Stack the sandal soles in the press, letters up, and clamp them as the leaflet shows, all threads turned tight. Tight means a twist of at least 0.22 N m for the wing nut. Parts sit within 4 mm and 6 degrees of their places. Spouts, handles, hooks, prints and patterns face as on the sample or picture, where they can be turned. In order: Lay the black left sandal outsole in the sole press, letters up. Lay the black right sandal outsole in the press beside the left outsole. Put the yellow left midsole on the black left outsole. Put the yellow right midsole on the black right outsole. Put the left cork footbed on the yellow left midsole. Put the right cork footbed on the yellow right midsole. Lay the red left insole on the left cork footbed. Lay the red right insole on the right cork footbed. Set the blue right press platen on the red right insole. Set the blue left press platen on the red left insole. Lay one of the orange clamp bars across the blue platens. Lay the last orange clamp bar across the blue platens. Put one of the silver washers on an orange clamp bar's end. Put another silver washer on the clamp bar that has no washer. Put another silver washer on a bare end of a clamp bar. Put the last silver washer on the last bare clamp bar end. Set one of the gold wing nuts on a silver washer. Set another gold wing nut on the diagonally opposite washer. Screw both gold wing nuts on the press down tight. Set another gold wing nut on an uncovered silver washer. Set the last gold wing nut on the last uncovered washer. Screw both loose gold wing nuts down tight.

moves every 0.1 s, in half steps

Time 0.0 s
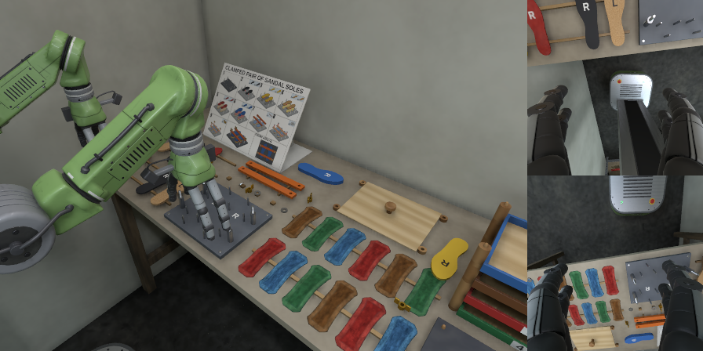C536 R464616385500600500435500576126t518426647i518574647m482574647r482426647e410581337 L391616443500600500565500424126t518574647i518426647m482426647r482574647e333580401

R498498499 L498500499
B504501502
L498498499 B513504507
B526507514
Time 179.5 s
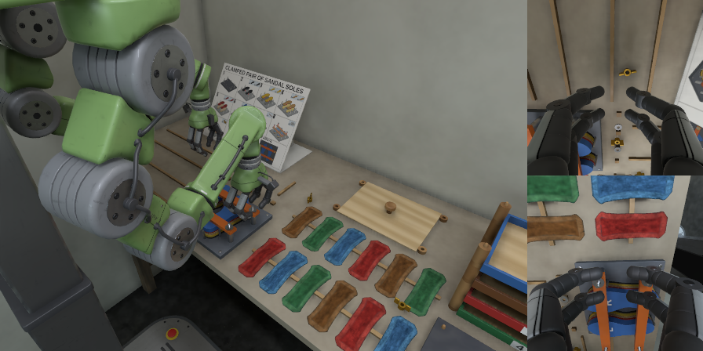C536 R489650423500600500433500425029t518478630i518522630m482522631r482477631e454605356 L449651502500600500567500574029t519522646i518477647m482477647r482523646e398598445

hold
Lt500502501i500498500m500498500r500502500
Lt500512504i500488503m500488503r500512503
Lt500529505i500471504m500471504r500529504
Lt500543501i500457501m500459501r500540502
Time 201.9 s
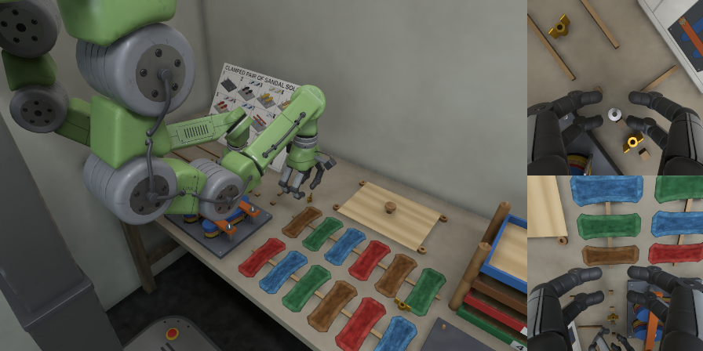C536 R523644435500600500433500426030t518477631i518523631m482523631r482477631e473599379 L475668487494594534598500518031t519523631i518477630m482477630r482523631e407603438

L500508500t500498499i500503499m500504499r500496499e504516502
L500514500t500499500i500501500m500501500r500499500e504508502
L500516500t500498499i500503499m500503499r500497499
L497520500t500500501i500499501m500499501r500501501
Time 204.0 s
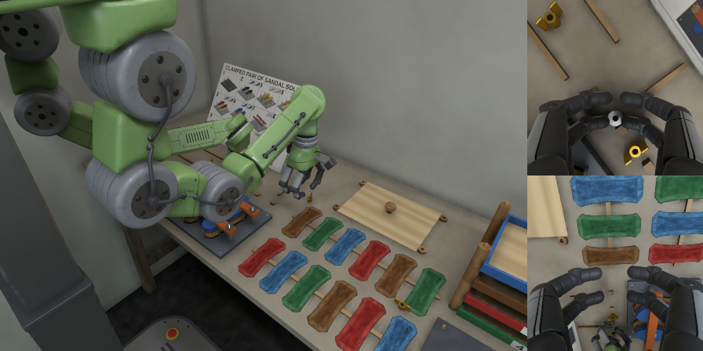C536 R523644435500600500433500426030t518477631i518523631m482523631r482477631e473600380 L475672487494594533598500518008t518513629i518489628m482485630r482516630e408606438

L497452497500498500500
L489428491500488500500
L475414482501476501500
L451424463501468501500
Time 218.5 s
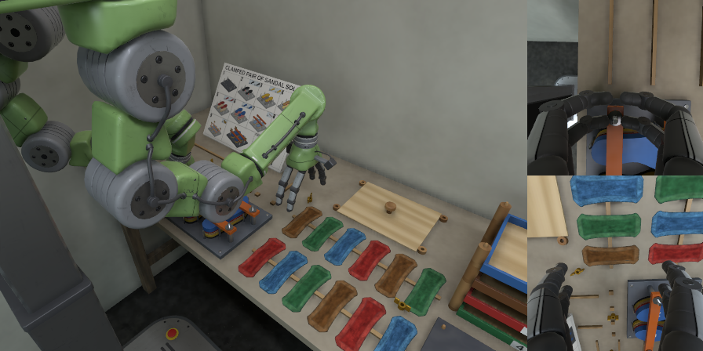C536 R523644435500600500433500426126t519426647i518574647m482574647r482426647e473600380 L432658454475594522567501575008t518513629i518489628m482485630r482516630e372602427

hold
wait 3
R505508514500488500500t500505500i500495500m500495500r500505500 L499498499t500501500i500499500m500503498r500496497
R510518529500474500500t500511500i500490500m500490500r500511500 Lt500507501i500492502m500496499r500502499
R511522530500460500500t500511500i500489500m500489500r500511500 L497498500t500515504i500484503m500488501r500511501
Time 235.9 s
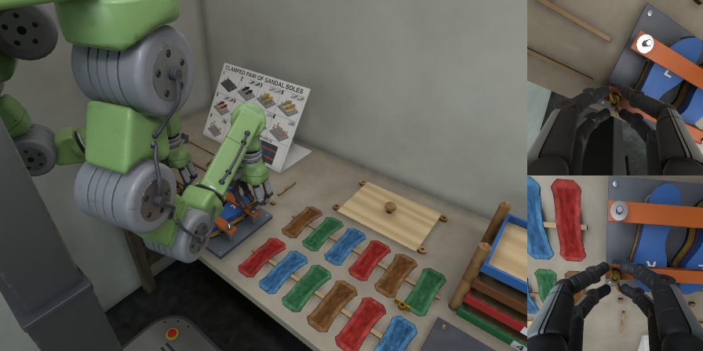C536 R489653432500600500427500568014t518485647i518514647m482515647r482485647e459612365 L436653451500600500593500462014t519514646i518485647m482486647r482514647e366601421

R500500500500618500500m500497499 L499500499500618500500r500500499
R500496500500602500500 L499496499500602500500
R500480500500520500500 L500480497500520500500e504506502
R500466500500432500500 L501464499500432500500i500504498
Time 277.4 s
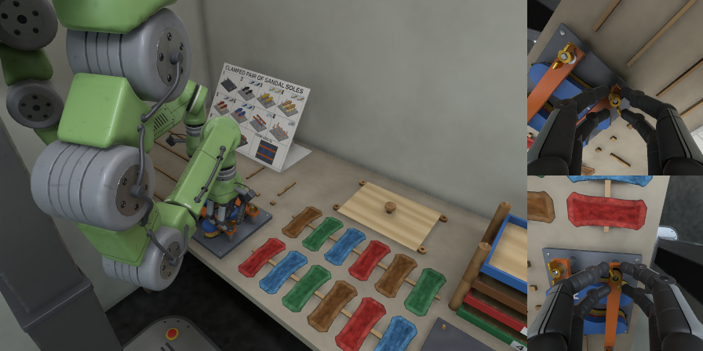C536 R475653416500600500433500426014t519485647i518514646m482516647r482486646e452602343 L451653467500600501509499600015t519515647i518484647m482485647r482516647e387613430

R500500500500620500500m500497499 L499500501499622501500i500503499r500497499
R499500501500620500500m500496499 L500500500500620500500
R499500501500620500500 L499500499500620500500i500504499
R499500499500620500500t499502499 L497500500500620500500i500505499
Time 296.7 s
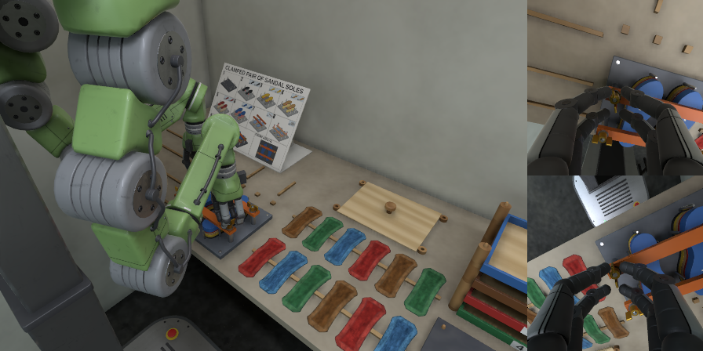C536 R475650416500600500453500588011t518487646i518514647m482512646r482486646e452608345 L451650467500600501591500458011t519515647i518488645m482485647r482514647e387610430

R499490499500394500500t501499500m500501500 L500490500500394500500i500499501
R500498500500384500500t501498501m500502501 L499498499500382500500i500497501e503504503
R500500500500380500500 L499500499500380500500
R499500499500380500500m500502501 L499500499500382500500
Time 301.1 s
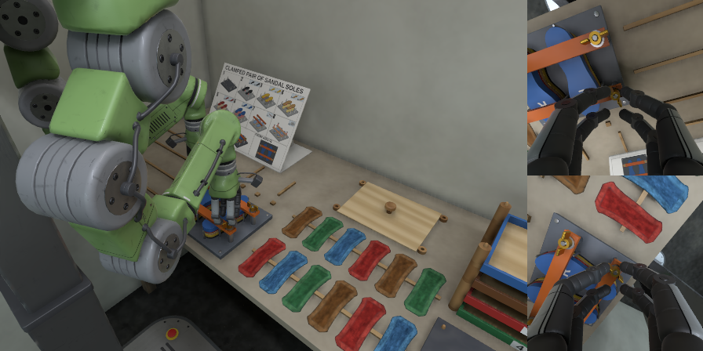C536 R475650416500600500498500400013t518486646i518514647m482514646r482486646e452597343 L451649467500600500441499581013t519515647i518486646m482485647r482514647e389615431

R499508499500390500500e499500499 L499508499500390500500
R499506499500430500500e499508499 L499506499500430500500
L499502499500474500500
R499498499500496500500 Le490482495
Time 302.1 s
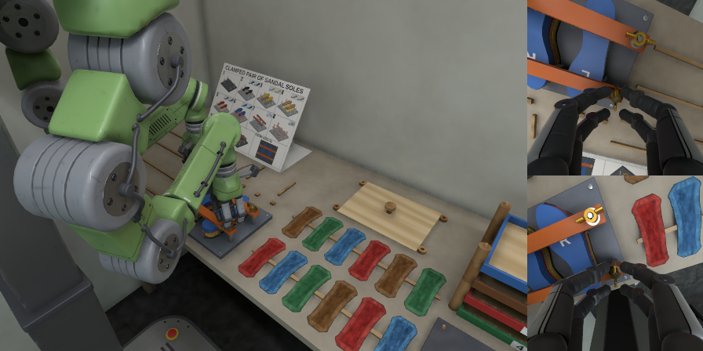C536 R475652416500600500549500413013t518486646i518514647m482514646r482486646e452598343 L451652467499600500408499540013t519515647i518486646m482485647r482514647e389616431

R497520500 L500520500
R497506500
R499500499501500499500
hold
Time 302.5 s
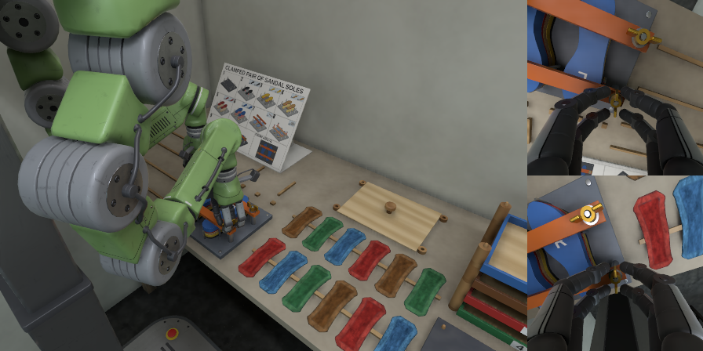C536 R475655416500600500549500413013t518486646i518514647m482514646r482486646e451599343 L451655467499600500408499540013t519515647i518486646m482485647r482514647e388616431

R499498499
Rt500502500i500496499m500498500r500502500 Lt500497500i500502500m500504500r500497500
R500500500500496500500t500504500i500494499m500496500r500504500 L499500499501506499500t500495500i500504500m500506500r500495500
R500502500500492500500t500504500 L499502499500510500500t500495500i500505500r500495500
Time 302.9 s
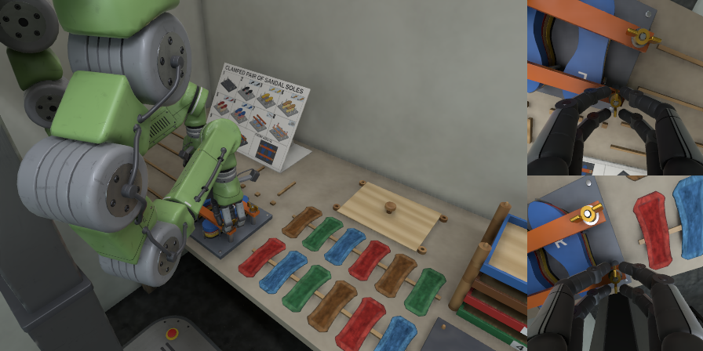C536 R475655416500600500550500413008t518488646i518512646m482513646r482487646e451599343 L451655467500600501409499541009t519512647i518487646m482488647r482512647e388616431

Rt500504500i500495500m500496500r500504500 L499502499500508500500t500495500i500505500m500506499r500495500
Rt500504500i500496500m500496500r500504500 Lt500495500i500505500m500506500r500495500
Rt500504500i500501500m500496500r500504500 Lt499500500i500505500r500499500
Rt500500501m500495500r500504500 Lt500498499i500501500m500502499r500497499
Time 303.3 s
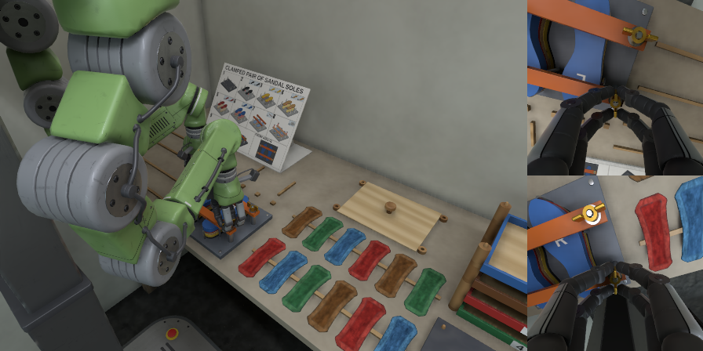C536 R475655416500600500552500415002t518492647i518510647m482509647r482491647e451599343 L451655467500600501411499545002t518510647i518492647m482492648r482510648e388616431

Rt500501500i500498500m500499500r500501500 Lt500490495i500512494m500514493r500485493
R499500499t500509496i500486494m500487494r500512494 Lt500481490i500523486m500524485r500474485
Rt500517491i500474487m500476486r500523487 Lt500476486i500530480m500531479r500467479
Rt500522487i500468481m500469480r500530481 L499498499500506500500t500478487i500529481m500530480
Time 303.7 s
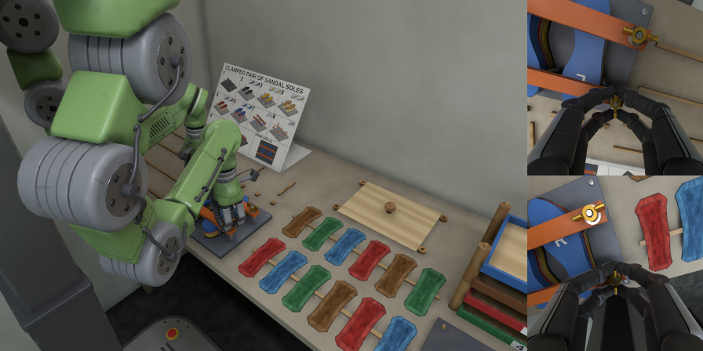C536 R475655416500600500552500415000t518493646i518507646m482507646r482493646e451599343 L451655467500600501411499545000t519507646i518494646m482494646r482508646e387616431

Ri500470481 L499496499500538500500i500528482r500469481
R499498499500508500500m500471482 L500496500500574500500t500479488
R499498499500544500500 L500496500500590500500i500529482
R499498499500584500500i500471482 L499496499500594500500
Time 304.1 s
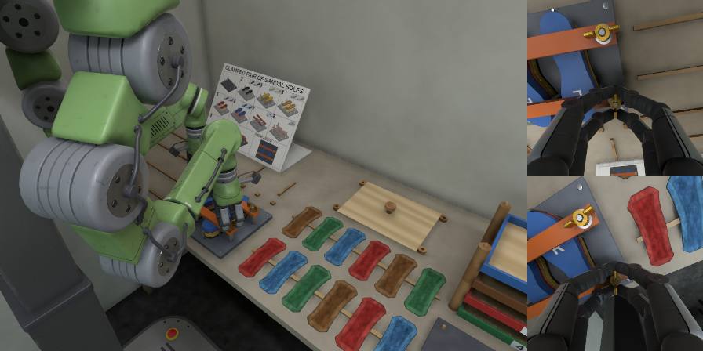C536 R475655416500600500532500405000t518493646i518507646m482507646r482494645e451599343 L451655467500600500446499584000t519507646i518493646m482494646r482508646e387616431

R499498499500602500500 L500496500500594500500
R497498500500606500500 L500496500500594500500
R497498500500606500500 L500496500500594500500
R497498500500604500500 L500496500500594500500
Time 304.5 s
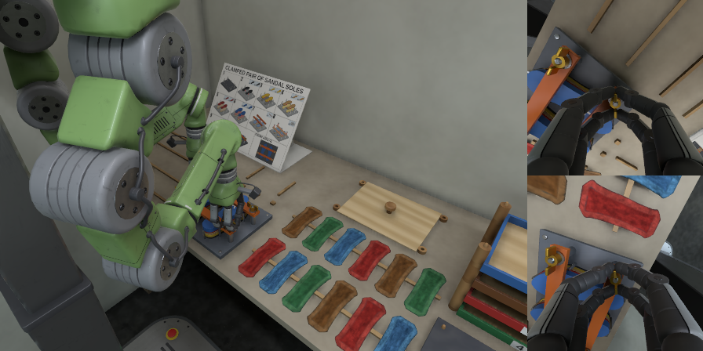C536 R475655416500600500456500410000t518493646i518506646m482508646r482494645e452602343 L451655467499600500513500599000t519507646i518493646m482494646r482508646e387616431

R497498500500592500500r500527484 L500496500500594500500
R497498500500572500500 L500496500500594500500
R497498500500542500500i500473484r500524485 L500496500500584500500
L500496500500570500500
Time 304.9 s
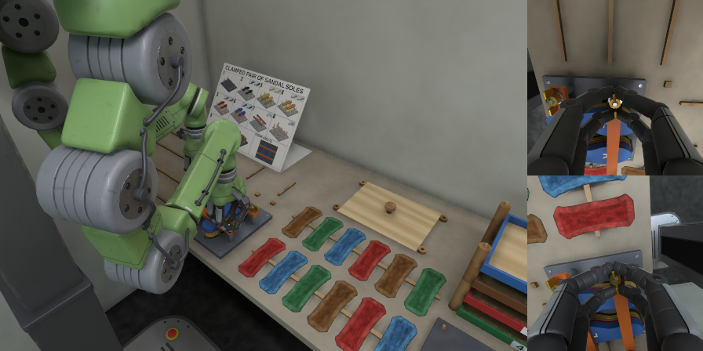C536 R475655415500600500423500437000t518491647i518504645m482510646r482496645e452604343 L451655467499600500570500571000t519505645i518491646m482495646r482508646e387615430

Ri500476485m500468481 L500496500500542500500t499482490i500531481m500529482
hold
hold
Rt500518491i500481490m500475487r500518490 Lt500488493i500526486m500521487r500475486
R499496501t500506497i500493497m500491496r500506497 Lt500496498i500509496m500508496r500491496
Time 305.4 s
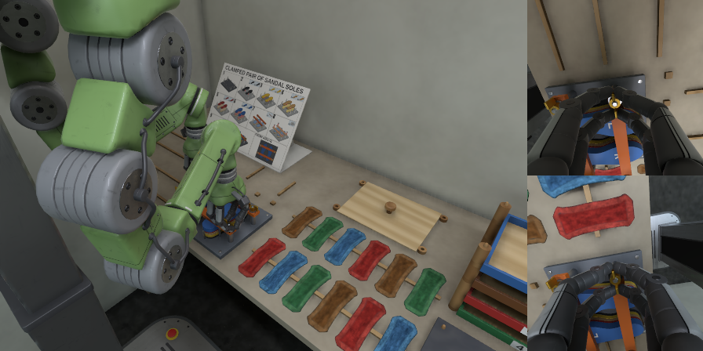C536 R475655416500600500423500437000t518491647i518504646m482510646r482496645e452604343 L451655467499600500578500563000t519504645i518490647m482495646r482509647e387615430

Rt500499500i500501500m500501500r500499500 L500494500t500501500i500499500m500499500r500500501
R499492501t500499500r500499500 L499492501t500501500m500499500r500501500
R507472505t500499500i500502500m500501500r500498500 L497474505t500502500i500499500m500499500r500501500
R522450510t500498499i500502499m500501499r500498499 L493452517t500503500i500500499m500498499r500502499
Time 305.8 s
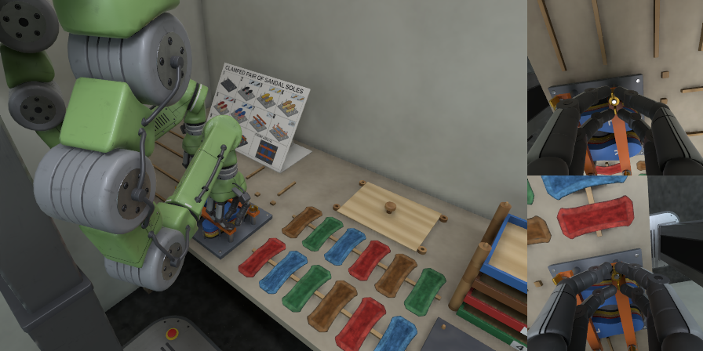C536 R476651416500600500422500437004t518489647i518508647m482515648r482494645e452603344 L450651468499600501578500562004t519506645i518487648m482493646r482511647e388614431

R557440521t500495500i500506499m500503499r500493500 L484434542t500507500i500496499m500494499r500505499
R589440533500500500500t500490500i500513500m500508499r500486501 L471430564500500500500t500513501i500491499m500487500r500510499
R605444540t500486500i500518501m500514500r500481502 L450430561t500517501i500486500m500483501r500514500
R608450537t500488500i500516501r500484501 L433434542t500515501i500488500m500484501r500513500
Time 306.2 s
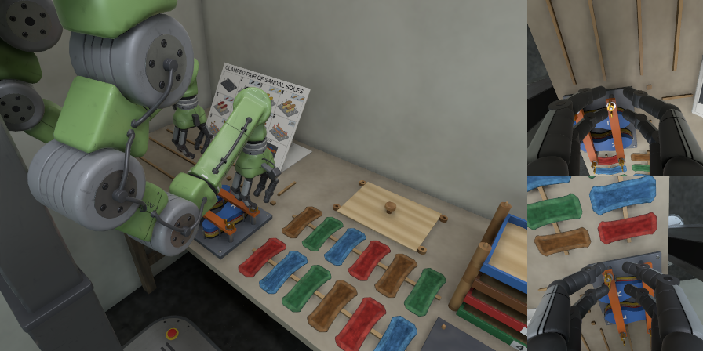C536 R495639424499600500422500437028t518477647i518521646m482523647r482480646e455599359 L442637480500600500578500562028t519521646i518478647m482480646r482522647e389604433

R591456515 L424454499t500510500
R563462486r500495500 L426476459
R508474449e480476475 L438488448
R462488424 L456494457
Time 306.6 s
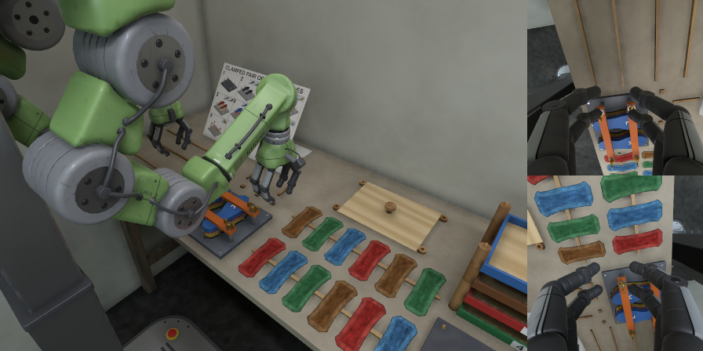C536 R504632418500600500422500437040t518472647i518528647m482528647r482473646e458593364 L428632474500600501578500562040t519528646i518472647m482472647r482528647e379597423

R449496428 L476498476
R459500445
R479500473
hold
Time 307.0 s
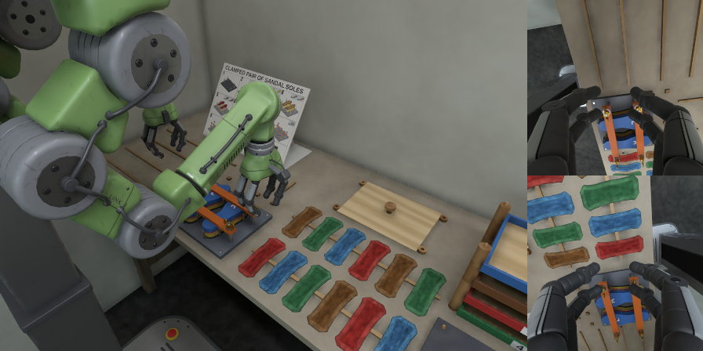C536 R497632408501600501422501437040t518472647i518528647m482528647r482473646e449592353 L426632471500600501578500562040t519528646i518472647m482472647r482528647e376597420

hold
hold
hold
hold
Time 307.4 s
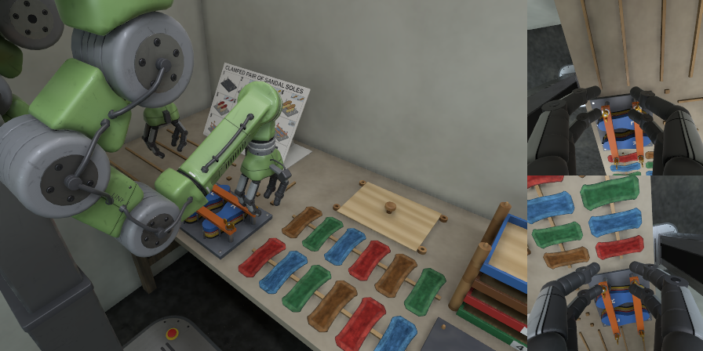C536 R497632409500600500422500437040t518472647i518528647m482528647r482473646e449592353 L426632472500600501578500562040t519528646i518472647m482472647r482528647e376597420

R497500497 L497498497
hold
hold
hold
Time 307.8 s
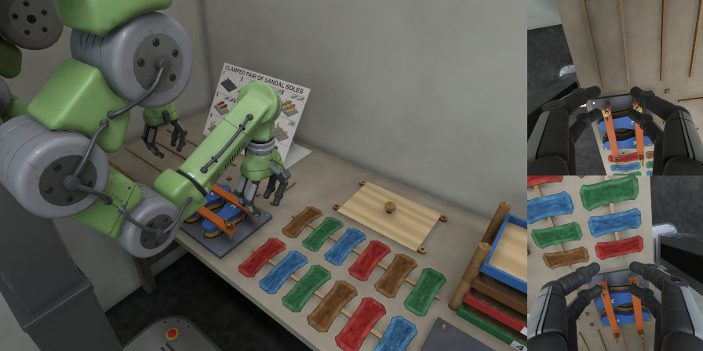C536 R497632409500600500422500437040t518472647i518528647m482528647r482473646e449592353 L426632472500600501578500562040t519528646i518472647m482472647r482528647e376597420

hold
hold
hold
hold
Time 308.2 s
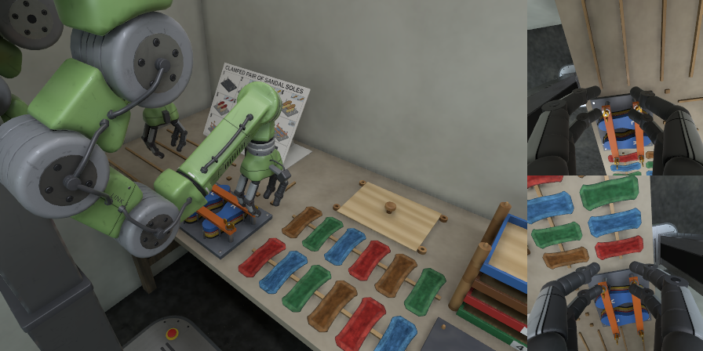C536 R497632409500600500422500437040t518472647i518528647m482528647r482473646e449592353 L426632472500600501578500562040t519528646i518472647m482472647r482528647e376597420

hold
hold
hold
hold
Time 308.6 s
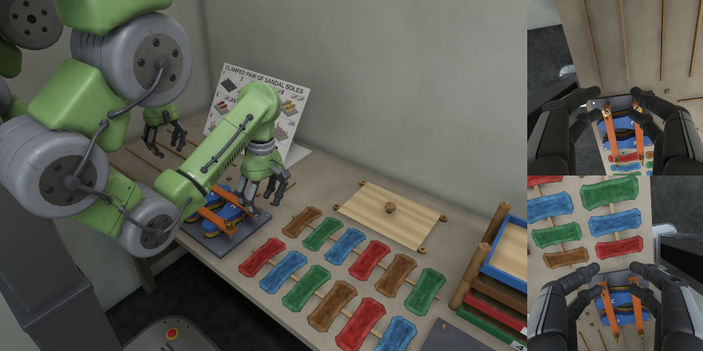C536 R497632409500600500422500437040t518472647i518528647m482528647r482473646e449592353 L426632472500600501578500562040t519528646i518472647m482472647r482528647e376597420

done
